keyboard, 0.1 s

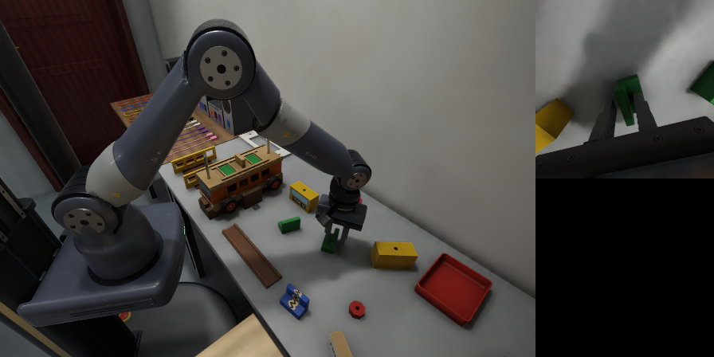R 170 556 452, 0 100 1, -91 0 41, 28. Base. Camera 594, -1 62 79, 100 2 0

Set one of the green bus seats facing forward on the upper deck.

> x28
